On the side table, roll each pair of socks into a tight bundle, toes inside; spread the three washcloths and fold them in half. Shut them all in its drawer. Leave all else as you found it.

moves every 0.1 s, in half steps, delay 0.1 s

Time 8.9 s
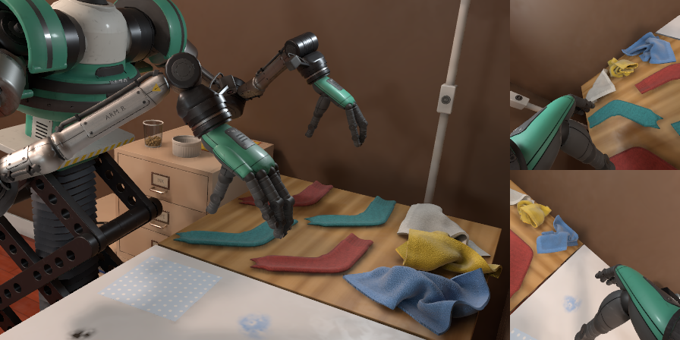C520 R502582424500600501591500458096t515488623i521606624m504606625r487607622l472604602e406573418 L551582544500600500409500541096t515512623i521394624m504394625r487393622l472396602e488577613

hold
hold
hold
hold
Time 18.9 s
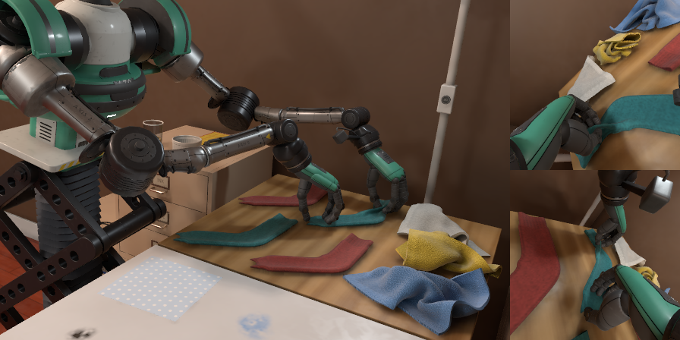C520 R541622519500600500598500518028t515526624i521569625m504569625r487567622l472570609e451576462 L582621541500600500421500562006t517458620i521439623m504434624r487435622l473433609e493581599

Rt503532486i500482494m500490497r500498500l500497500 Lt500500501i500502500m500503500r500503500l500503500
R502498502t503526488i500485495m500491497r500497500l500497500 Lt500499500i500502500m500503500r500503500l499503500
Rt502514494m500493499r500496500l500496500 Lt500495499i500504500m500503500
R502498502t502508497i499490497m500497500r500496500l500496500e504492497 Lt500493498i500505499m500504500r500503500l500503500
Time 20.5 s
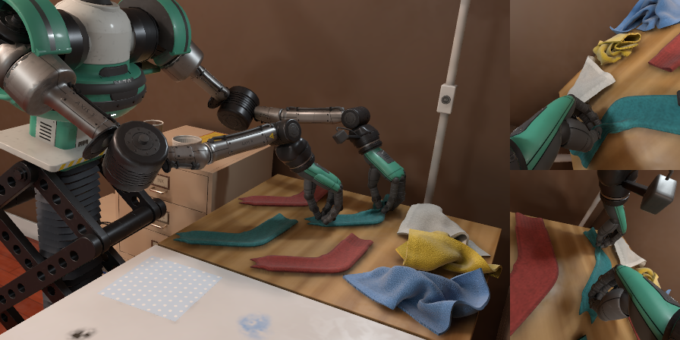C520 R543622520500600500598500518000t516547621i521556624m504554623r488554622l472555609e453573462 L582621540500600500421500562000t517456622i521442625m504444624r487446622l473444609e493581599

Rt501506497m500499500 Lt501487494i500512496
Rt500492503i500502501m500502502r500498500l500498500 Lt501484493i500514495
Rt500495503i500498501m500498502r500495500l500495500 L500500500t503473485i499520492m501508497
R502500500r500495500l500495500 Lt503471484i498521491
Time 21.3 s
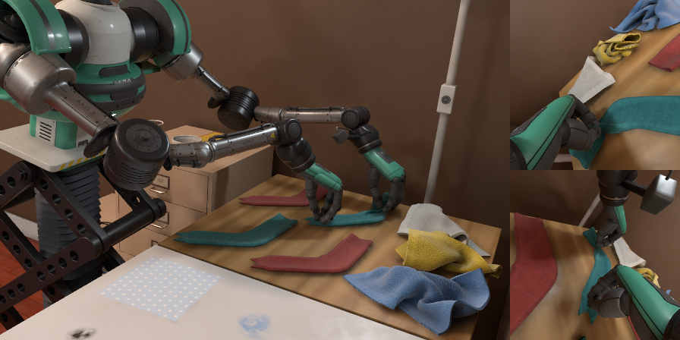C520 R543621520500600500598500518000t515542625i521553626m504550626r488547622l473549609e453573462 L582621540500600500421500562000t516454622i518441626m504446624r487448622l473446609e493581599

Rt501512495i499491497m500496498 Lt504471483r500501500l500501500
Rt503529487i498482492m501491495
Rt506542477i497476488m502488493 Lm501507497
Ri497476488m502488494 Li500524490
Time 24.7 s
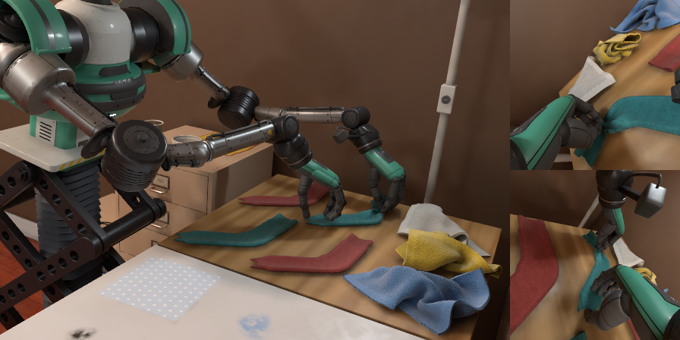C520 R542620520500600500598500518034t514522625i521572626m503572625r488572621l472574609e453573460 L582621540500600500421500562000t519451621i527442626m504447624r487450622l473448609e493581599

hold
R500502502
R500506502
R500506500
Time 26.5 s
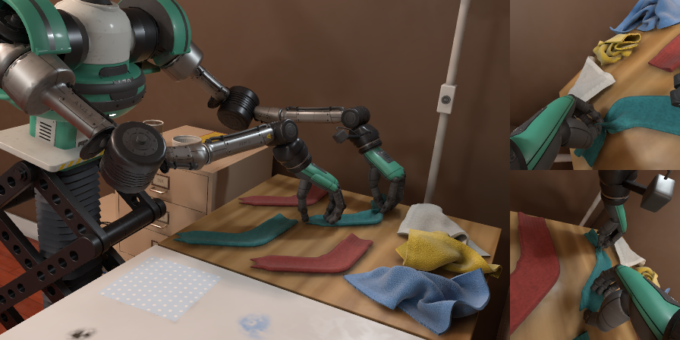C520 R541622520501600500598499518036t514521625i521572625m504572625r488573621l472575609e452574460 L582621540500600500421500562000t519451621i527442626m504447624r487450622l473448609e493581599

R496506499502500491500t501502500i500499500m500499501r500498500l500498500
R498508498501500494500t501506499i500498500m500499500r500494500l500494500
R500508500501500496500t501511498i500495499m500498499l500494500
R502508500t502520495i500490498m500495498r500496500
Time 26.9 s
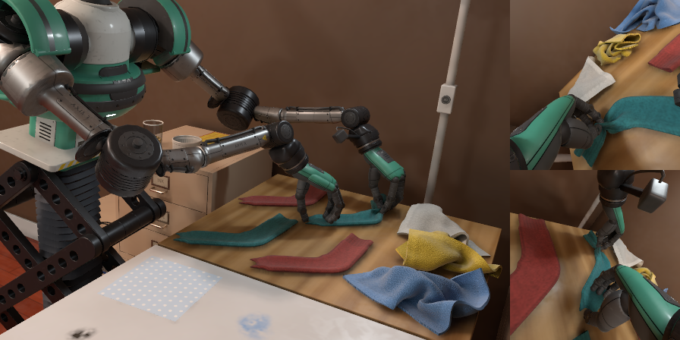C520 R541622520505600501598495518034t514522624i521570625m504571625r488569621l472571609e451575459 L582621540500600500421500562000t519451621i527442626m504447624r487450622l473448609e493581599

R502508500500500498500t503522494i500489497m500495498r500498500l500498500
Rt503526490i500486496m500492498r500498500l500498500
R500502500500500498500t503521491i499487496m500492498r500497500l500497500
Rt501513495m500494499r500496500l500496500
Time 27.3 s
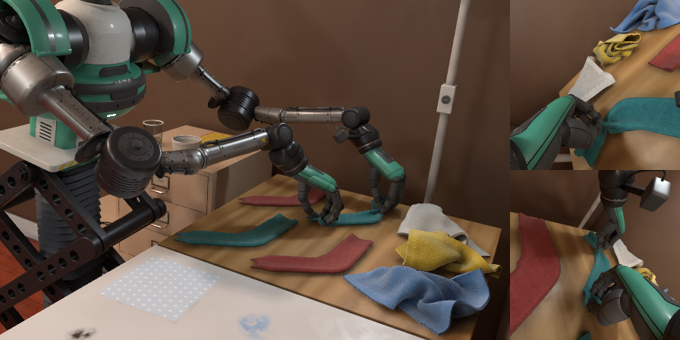C520 R542622520506600501598494518000t517547618i521559623m504564623r488566621l472568609e450576459 L582621540500600500421500562000t519451621i527442626m504447624r487450622l473448609e493581599

R502500498500500498500t501510496m500496500r500495500l500495500
Rt501508497i500490497m500497500r500495500l500495500
R502502500502500498500t501506498i500490497m500497500
Rt501505498i500490498r500497500l501497500
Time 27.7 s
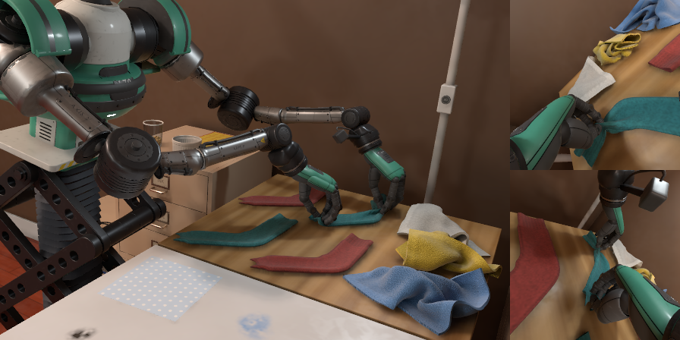C520 R542622519508600501598492518000t516548618i520560624m504560623r488560621l472562609e450576458 L582621540500600500421500562000t519451621i527442626m504447624r487450622l473448609e493581599

Rt501504499i500491498m500498500
Rt501502500i500493498r500498500l500498500
Rt500499502i500494499m500500501
Rt500496502i500496499r500498500l500499500
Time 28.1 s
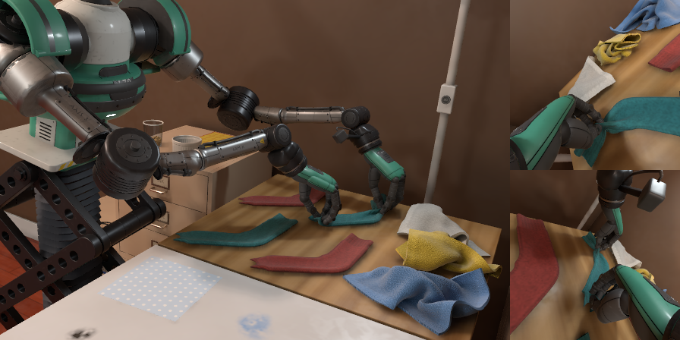C520 R542622519509600502598491518000t516547619i521559624m504559623r488557622l472559609e450576458 L582621540500600500421500562000t519451621i527442626m504447624r487450622l473448609e493581599

Rt500495503i500497500l500499500
Rt500495502i500498500r500498500l500498500
Rt500495502i500499500m500501501
Rl500498500
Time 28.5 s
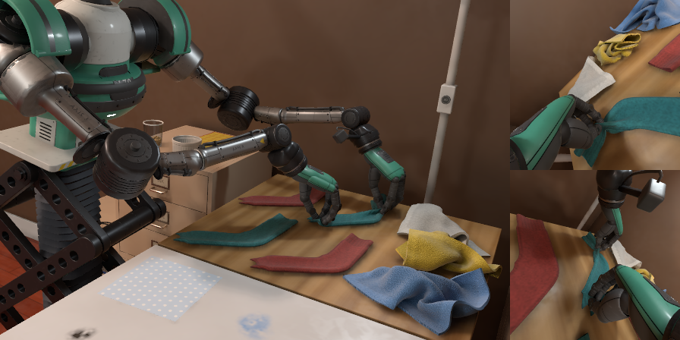C520 R542622519509600502598491518001t516542622i521557625m504559624r488555622l472558609e450576458 L582621540500600500421500562000t519451621i527442626m504447624r487450622l473448609e493581599

Rt500496501i500501500l500499500
Rt500495501r500502500l500502500
R500504502t500495502
R500502502t500501500i500498500m500499500r500499500l501500500
Rt501508498i500495499m500498500
Rt501512496i500493498m500497499
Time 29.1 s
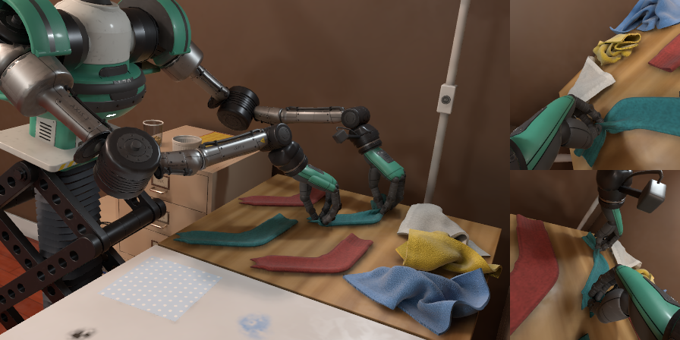C520 R542622520508600502598491518000t515542622i521556625m504559625r488555622l473557609e450576458 L582621540500600500421500562000t519451621i527442626m504447624r487450622l473448609e493581599

Rm500497499l500499500
Rt501510496i499493498m500497499r500499500l500499500
R500502500
Rt502510496l500499500
Ri500492497r500499500l500499500
Rm500497499
hold
R500502500
hold
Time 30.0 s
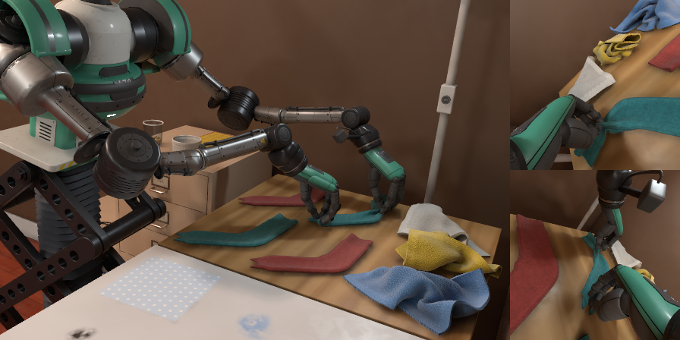C520 R542622520509600502598491518000t515544622i521556625m504556624r488553622l473555609e450576458 L582621540500600500421500562000t519451621i527442626m504447624r487450622l473448609e493581599

hold
R500496500 L500494500
R500488500 L500488500
R500484500 L500484500
R500482502 L500482500
R500482502 L500482500
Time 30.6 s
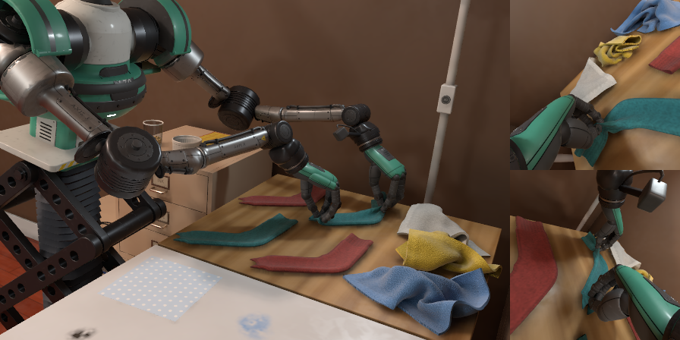C520 R542620519508600502598492518000t515544622i521556625m504555624r488553622l473555609e450576458 L582619540500600500421500562000t519451621i527442626m504447624r487450622l473448609e493581599

R500482500 L500482500
R500478500 L500478500
R500472500 L500472500
R500468500 L500468500
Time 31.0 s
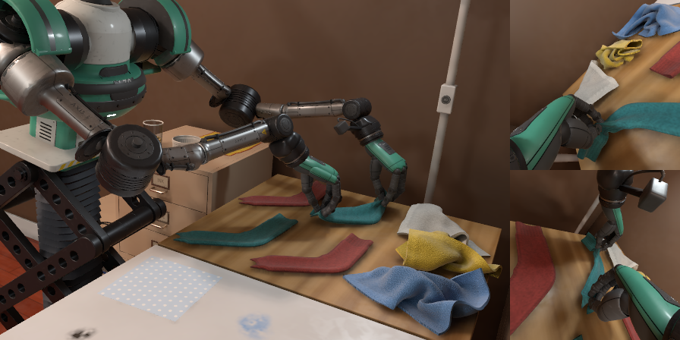C520 R543616520508600502598491518000t515544622i521556625m504555624r488553622l473555609e451574458 L582614540500600500421500562000t519451621i527442626m504447624r487450622l473448609e494579600

R498468500e509484492 L500468500
R498468500 L498468500
R500470500 L500470500
R500482500 L500482500
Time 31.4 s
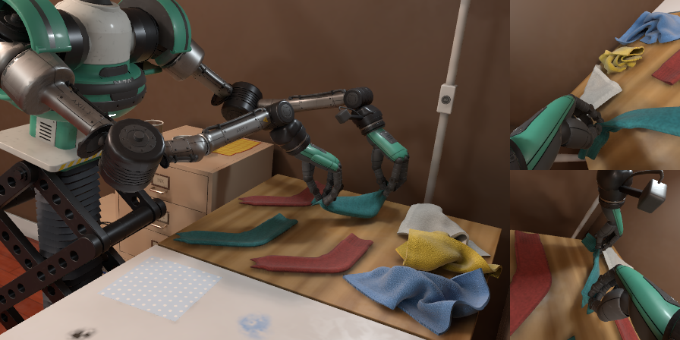C520 R542609520508600502598491518000t515544622i521556625m504555624r488553622l473555609e453571456 L582608540500600500421500562000t519451621i527442626m504447624r487450622l473448609e495578600

hold
hold
hold
L500498500
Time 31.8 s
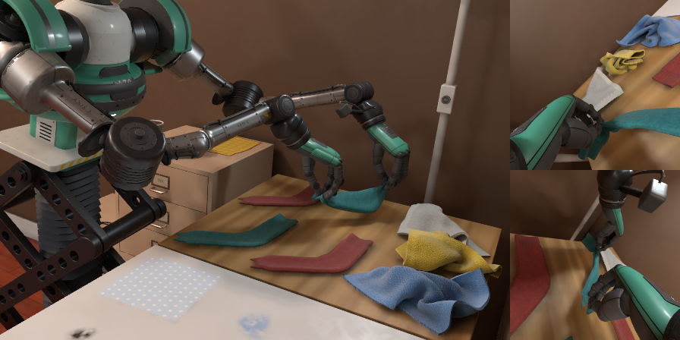C520 R542607520508600502598491518000t515544622i521556625m504555624r488553622l473555609e453571456 L582606540500600500421500562000t519451621i527442626m504447624r487450622l473448609e495577600

hold
hold
hold
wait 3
R483498485500504500500 L482498481500502500500
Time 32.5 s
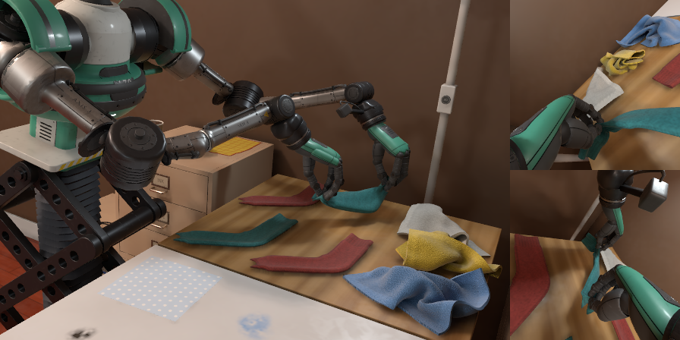C520 R542607520508600502598491518000t515544622i521556625m504555624r488553622l473555609e453571456 L582606540500600500421500562000t519451621i527442626m504447624r487450622l473448609e496577600

R463498468500506500500 L466498462500504500500
R456498462500506500500 L458498451500506500500
R456498462500506500500 L460496451500508500500
R458498463500506500500 L460496453500508500500
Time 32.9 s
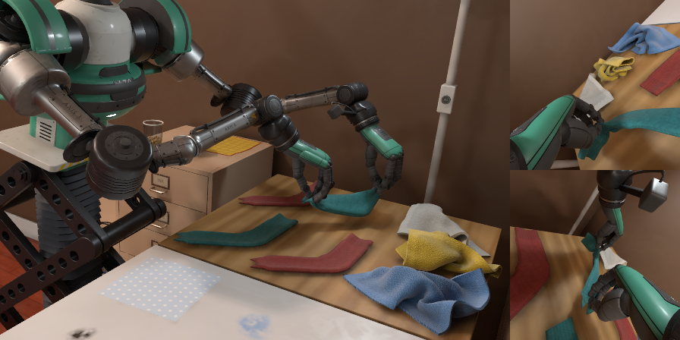C520 R534607512509600501599491513000t515544622i521556625m504555624r488553622l473555609e447574448 L575606531500600500424500565000t519451621i527442626m504447624r487450622l473448609e494580598

R458498463500508500500 L460498453500506500500
R458498463500508502500 L460498453500506500500
R458498463500506502500e468500461 L460496453498508500500
R458498463500506502500 L460496453500508500500
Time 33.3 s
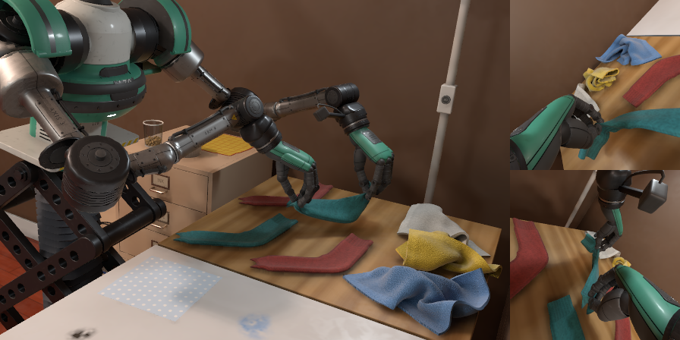C520 R525607504509600501599491508000t515544622i521556625m504555624r488553622l473555609e440576440 L566605521500600500427500569000t519451621i527442626m504447624r487450622l473448609e493582595

R458498463500506500500 L460498453500506500500
R458498463500506500500 L462498452500506500500
R458498463500506502500 L460496453500506500500
R458498463498508502500 L460496453500508500500
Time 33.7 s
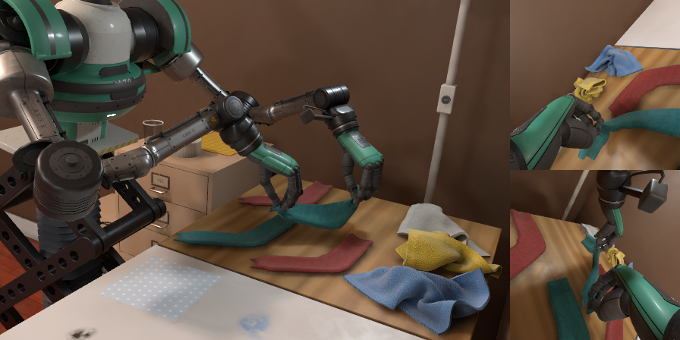C520 R516606496509600501600491503000t515544622i521556625m504555624r488553622l473555609e431576433 L558605511500600500431500572000t519451621i527442626m504448624r487450622l473448609e493584591

R458500463498508500500 L461496455500508500500
R458498463500506500500 L461496455500506500500
R458498463500506500500 L460498453498506500500
R458498463500506502500e459488467 L460498453498508500500
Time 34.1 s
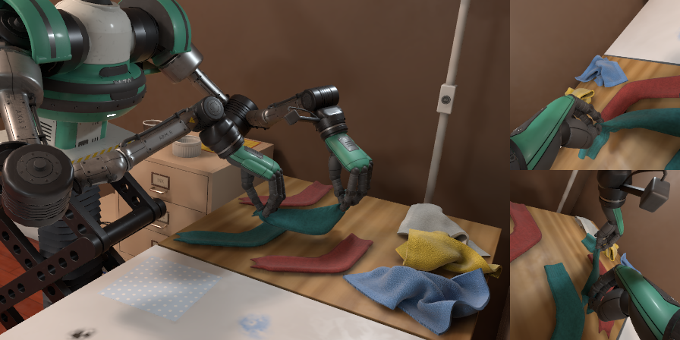C520 R507606488509600500600491498000t515544622i521556625m504555624r488553622l473555609e422576426 L550604501500600500434500575000t519451621i527442626m504448624r487450622l473448609e492585586

R458498463500506502500 L460498453500508500500
R458498463500506500500 L461496455500506500500
R458498463500508500500 L460496453500506500500
R458498463500508500500 L460496453500506500500
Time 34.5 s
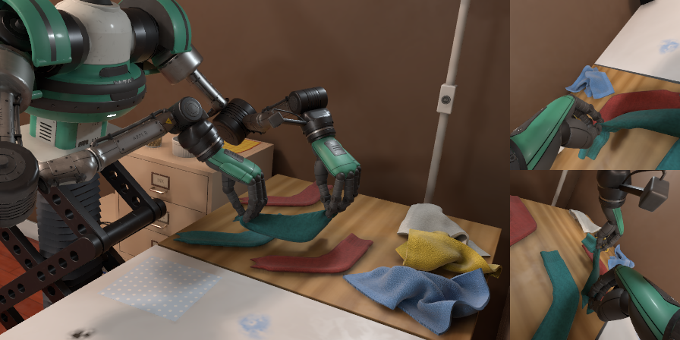C520 R498605480509600499599491493000t515544622i521556625m504555624r488553622l473555609e412573420 L541604490500600500438500579000t519451621i527442626m504448624r487450622l473448609e491586580

R458498463500506502500 L460498453500508500500
R458498461500506502500 L461498455500508500500
R458498461500508500500 L463498454500506500500
R458498463500508500500 L461496455500506500500
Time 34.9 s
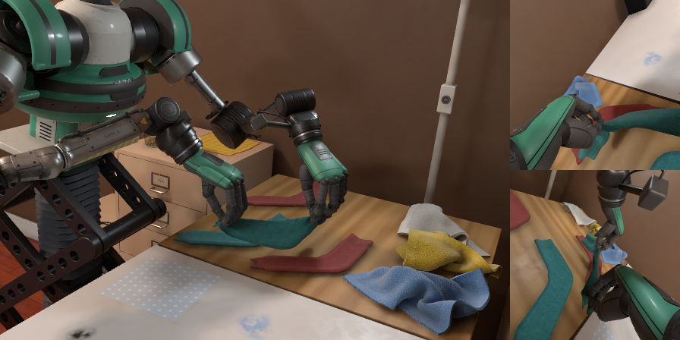C520 R490605473509600499599491489000t515544622i521556625m504555624r488553622l473555609e404570416 L534604481500600500442500582000t519451621i527442626m504448624r487450622l473448609e491587575

R461498467 L463496456500506500500
R475498478500502502500 L476498472
hold
hold
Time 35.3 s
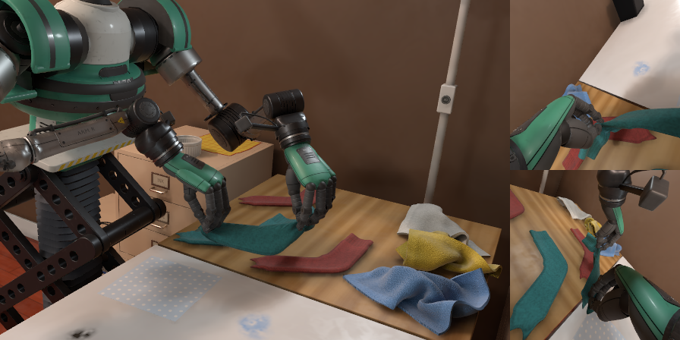C520 R483605467509600499599491486000t515544622i521556625m504555624r488553622l473555609e393564412 L528603474500600500444500583000t519451621i527442626m504448624r487450622l473448609e490587569

hold
hold
B495500505
B483499519
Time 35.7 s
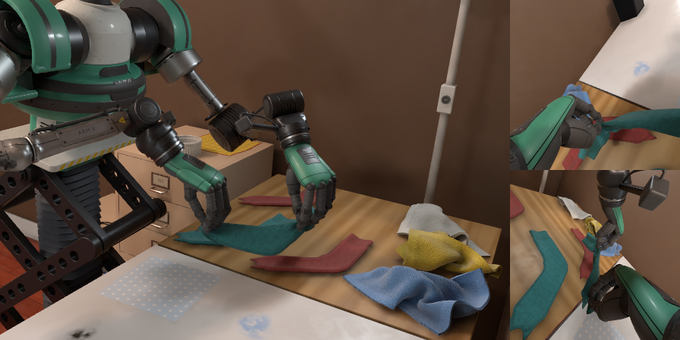C520 R484605468508600499599492486000t515544622i521556625m504555624r488553622l473555609e393564412 L528604475500600500444500583000t519451621i527442626m504448624r487450622l473448609e489587569

R496498503 B469498537
R491494506498502498500 B458498550
B456498552
R496498502 B463498543
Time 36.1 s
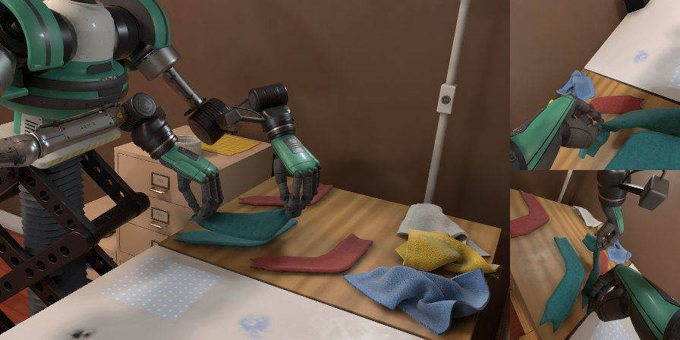C520 R476604485509600499600491498000t515544622i521556625m504555624r488553622l473555609e395564418 L519603498500600500434500575000t519451621i527442626m504448624r487450622l473448609e469587586

B479499525
hold
hold
hold
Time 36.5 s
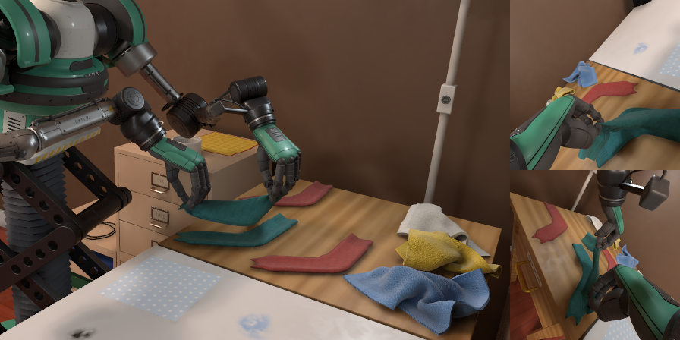C520 R474605490509600500600491503000t515544622i521556625m504555624r488553622l473555609e395565420 L516604504500600500431500572000t519451621i527442626m504448624r487450622l473448609e462587591

hold
hold
hold
hold
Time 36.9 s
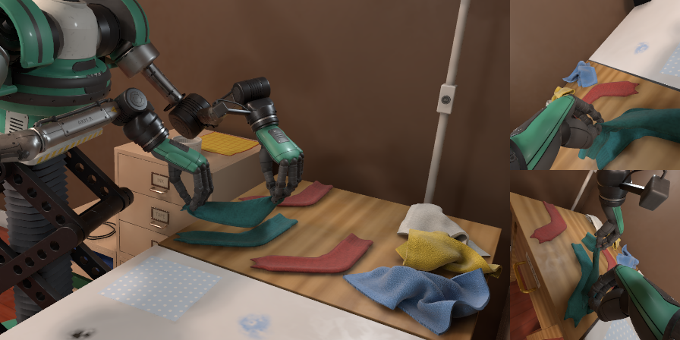C520 R474605490509600500600491503000t515544622i521556625m504555624r488553622l473555609e395565420 L516603505500600500431500572000t519451621i527442626m504448624r487450622l473448609e462587591

hold
hold
hold
E498499
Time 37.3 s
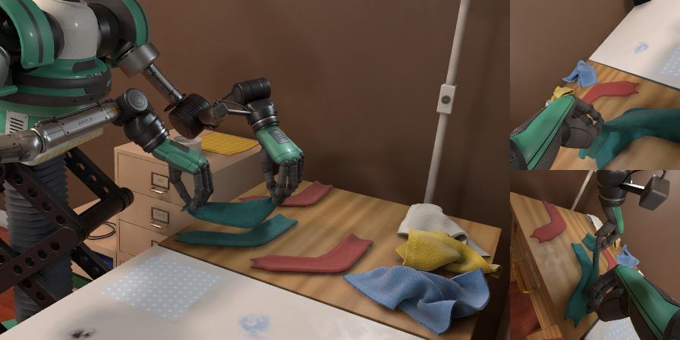C520 R474605490509600500600491503000t515544622i521556625m504555624r488553622l473555609e395565420 L516603504500600500431500572000t519451621i527442626m504448624r487450622l473448609e462587591

E485498
E465496
E452495
E458496
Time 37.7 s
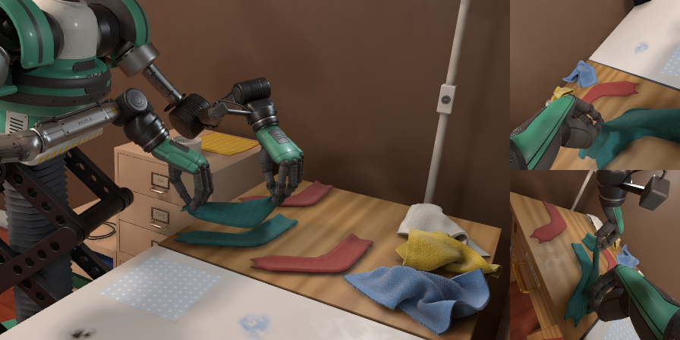C520 R474605490509600500600491503000t515544622i521556625m504555624r488553622l473555609e395565420 L516603504500600500431500572000t519451621i527442626m504448624r487450622l473448609e462587591

hold
hold
hold
hold
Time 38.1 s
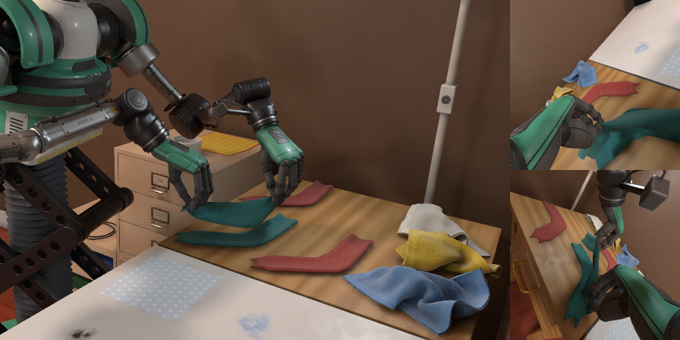C520 R474605490509600500600491503000t515544622i521556625m504555624r488553622l473555609e395565420 L516603504500600500431500572000t519451621i527442626m504448624r487450622l473448609e462587591

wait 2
R502502491 L502502489
R506504480 L506504480e512488491
R507506476 L509506476e517482492
R508504478 L510504478e514484491
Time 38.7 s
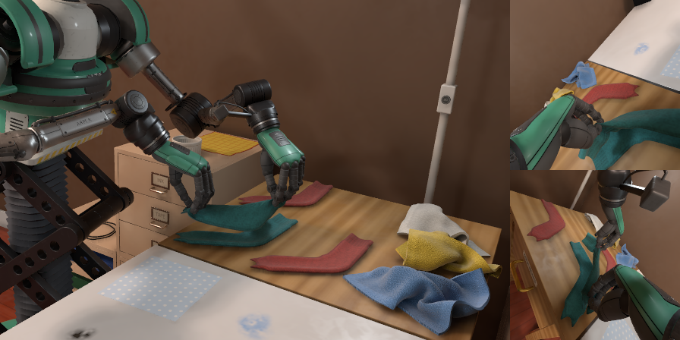C520 R475605487509600500600491503000t515544622i521556625m504555624r488553622l473555609e394563419 L517604502500600500431500572000t519451621i527442626m504448624r487450622l473448609e463586589

R508504478 L508504478500502500500e509490486
R506506480 L506506480e505494487
R500510492 L502510491e502496500
R495514507 L497514507e499500516
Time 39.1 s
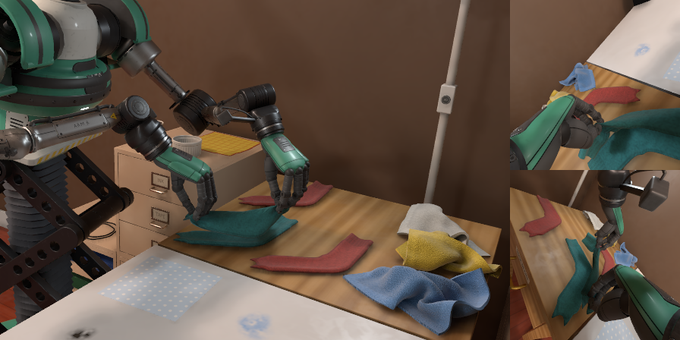C520 R476607483509600500600491503000t515544622i521556625m504555624r488553622l473555609e391561418 L519606497500600500431500573000t519451621i527442626m504448624r487450622l473448609e466583587

R493516516 L493518516e496506521
R493518516 L493518516
R493518514 L495516513
R492520512 L494520511
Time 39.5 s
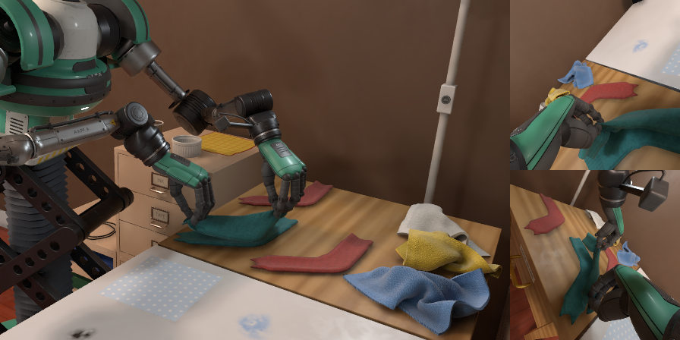C520 R475610486509600500600491503000t515544622i521556625m504555624r488553622l473555609e392563419 L518609500500600500431500573000t519451621i527442626m504448624r487450622l473448609e465584590

R494522511 L494522511
R494520511 L494520511
R496518509 L496518509
R497516505 L497516505
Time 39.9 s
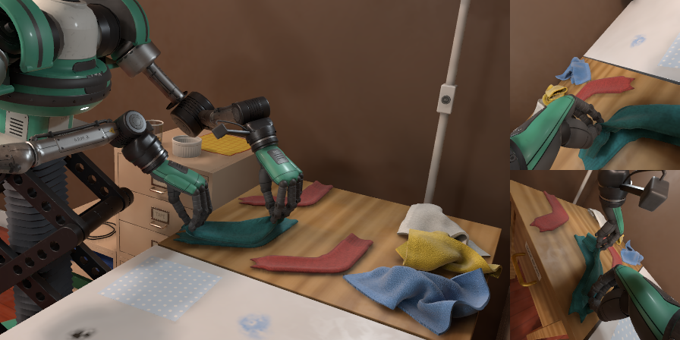C520 R474615488509600500600491503000t515544622i521556625m504555624r488553622l473555609e392566420 L517614502500600500431500573000t519451621i527442626m504448624r487450622l473448609e463586593

R497514505 L497514505
R497514505 L497514505
R497514505 L497514505
R499512504 L499514504
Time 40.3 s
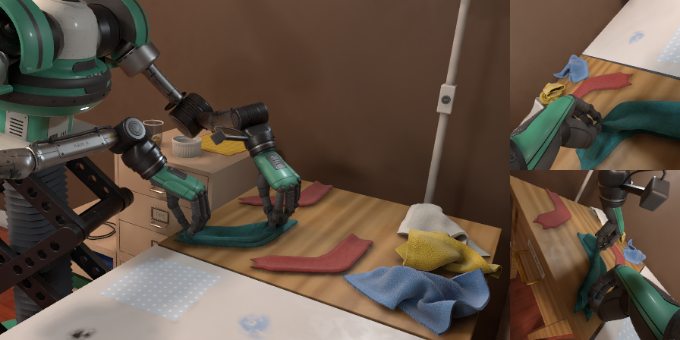C520 R473619489509600500600491503000t515544622i521556625m504555624r488553622l473555609e392568421 L516618503500600500431500573000t519451621i527442626m504448624r487450622l473448609e462587594

R498506502
hold
R500500500
R500500500
L498500500
R500502500 L498504500
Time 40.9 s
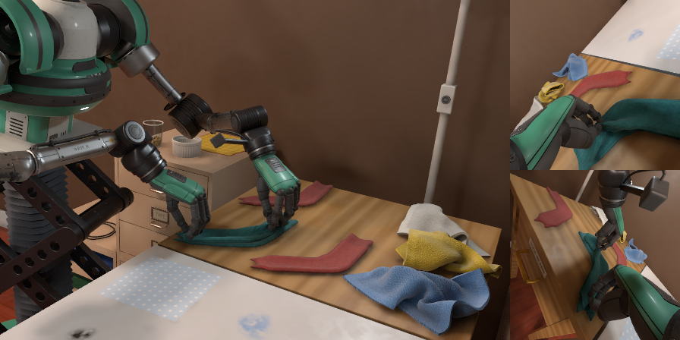C520 R473620489509600500600491503000t515544622i521556625m504555624r488553622l473555609e392569421 L516619504500600500431500573000t519451621i527442626m504448624r487450622l473448609e461587595

Rt502509497i499493498 L496506503
R498502500t501507498i499494498m500499500 Lt500482490i493519492m500505497r500498500l500499500
Rt501506498i499495498l500499500 L498502500t498499499i494510496m500499500r500495500l500495500
Rt501504499r500499500 Lt497511503i496503499m500496501r500493500
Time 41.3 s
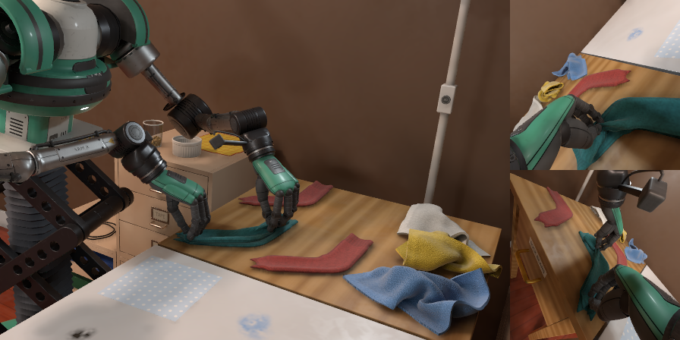C520 R473620489509600500600491503000t515544622i521556625m504556624r488553622l473555609e392569421 L515619504500600500431500573000t518451621i526442626m504448624r487450622l473448609e461588595

Rt501502500i500496499m500499500 Lt498513504i497502499m500495502l500494500
Rt501500500i500497499m500501500 Lt498514504i497503499m500496501
Rt501500500 Lt499509502i498499500m500496501r500497500l500496500
Rt500498500i500498499r500501500l500501500 Lt500504500i500497500m500497500r500497500l500497500
